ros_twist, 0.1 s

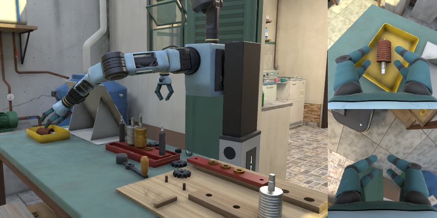R 447 -131 154, 0 0 -100, 91 42 0, 20, tips 19 -18 131, 19 18 131, -19 18 131, -19 -18 131. L 621 512 87, 70 26 -67, 35 -94 0, 51, tips 19 34 130, 19 -34 131, -19 -36 131, -19 36 131. Base. Camera -684 1263 363, 62 -77 -15, -78 -63 0

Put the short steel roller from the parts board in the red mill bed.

right_twist: {linear: {x: 0.000, y: 0.000, z: 0.000}, angular: {x: 0.00, y: 0.00, z: 0.00}}
right_gripper: {position: 0.020}
right_thumb: {thumb_x: 0.000, thumb_y: 0.000, thumb_z: 0.000}
right_index: {index_x: 0.000, index_y: 0.000, index_z: 0.000}
right_middle: {middle_x: 0.000, middle_y: 0.000, middle_z: 0.000}
right_ring: {ring_x: 0.000, ring_y: 0.000, ring_z: 0.000}
left_twist: {linear: {x: -0.154, y: 0.141, z: 0.082}, angular: {x: -0.33, y: 0.57, z: 1.04}}
left_gripper: {position: 0.052}
left_thumb: {thumb_x: 0.001, thumb_y: -0.004, thumb_z: 0.010}
left_index: {index_x: 0.000, index_y: 0.000, index_z: 0.000}
left_middle: {middle_x: 0.000, middle_y: 0.000, middle_z: 0.000}
left_ring: {ring_x: 0.000, ring_y: 0.000, ring_z: 0.000}
cmd_vel: {linear: {x: 0.000, y: 0.000}, angular: {z: 0.00}}
